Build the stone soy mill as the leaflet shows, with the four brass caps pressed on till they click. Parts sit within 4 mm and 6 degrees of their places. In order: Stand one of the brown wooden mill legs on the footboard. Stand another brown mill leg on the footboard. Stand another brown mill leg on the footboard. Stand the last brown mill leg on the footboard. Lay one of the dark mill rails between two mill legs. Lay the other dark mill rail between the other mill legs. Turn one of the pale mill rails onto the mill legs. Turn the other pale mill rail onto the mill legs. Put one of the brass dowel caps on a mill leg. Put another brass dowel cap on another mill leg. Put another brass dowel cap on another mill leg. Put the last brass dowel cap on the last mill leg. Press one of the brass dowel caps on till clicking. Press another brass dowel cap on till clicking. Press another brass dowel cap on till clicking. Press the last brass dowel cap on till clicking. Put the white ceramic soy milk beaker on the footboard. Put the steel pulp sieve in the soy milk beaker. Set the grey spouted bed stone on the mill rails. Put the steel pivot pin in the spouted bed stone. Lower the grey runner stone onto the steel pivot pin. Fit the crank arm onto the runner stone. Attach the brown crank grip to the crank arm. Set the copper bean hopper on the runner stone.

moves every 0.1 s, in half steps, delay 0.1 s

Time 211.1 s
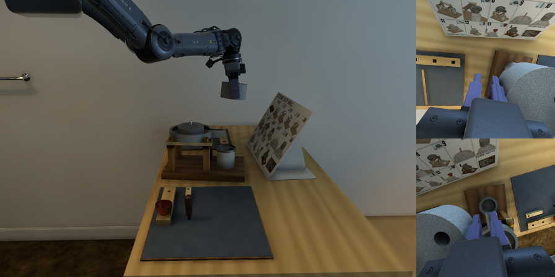C518 R522560544513599489493490401019e457508482 L523563582515598489494490401019e428506564

R472504504501472497500 L455500462503478501500
R473504503504468495500 L450498463503474498500
R472502504505466497500 L447496460505472497500
R469502503503466498500 L445498459506472498500
R468502506505468497500 L448498459503472498500
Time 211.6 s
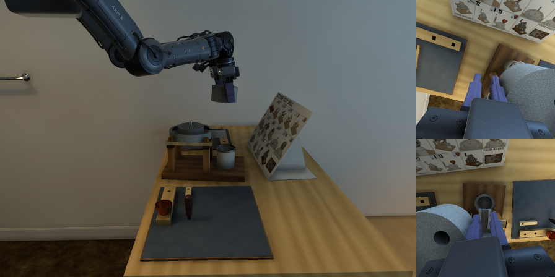C518 R515563539516599497520494402019e449518472 L506565576518598498521494402019e409522560

R468502506505468497500 L450498458503472498500
R467502507505466497500 L449498457504472500500
R468502509505466497500 L450498458503472498500
R465502508505468497500 L450500458505472497500
R463502509505468497500 L451500456505472497500
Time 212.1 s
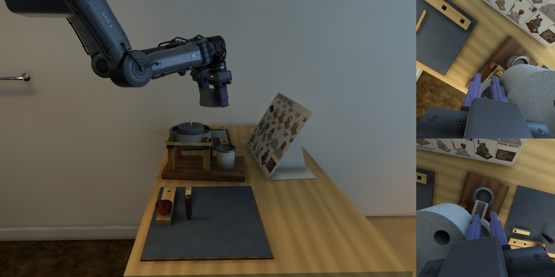C518 R509566536517598505544497410019e442524466 L492567570519598506545497411019e395528563

R461502510505466497500 L451500456503472498500
R461500510505466497500 L453500456503470498500
R460500511505468497500 L453500456505470497500
R457502511508468497500 L453500456505472497500
R455506512506468498500 L456504457504472500500
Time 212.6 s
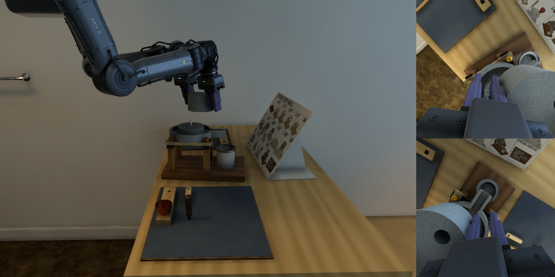C518 R501569534517598513567499425019e432529461 L475570562518597515568499427019e382530574

R458510512506468498500 L463510460504474500500
R464518514506474498500 L473520465503478498500
R466522514503480498500 L483524473503484498500
R475512513 L498514482502492499500
R484496515503494501500
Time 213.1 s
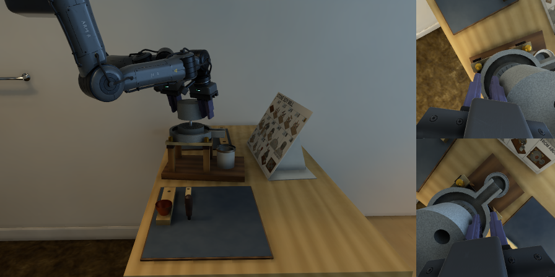C518 R494576533515597520581499441019e424531458 L464576555515597521581500441019e378528583

hold
L515492490
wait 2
R486490516
R486492516 L515494490
R486496516501496502500 L515498490501498502500
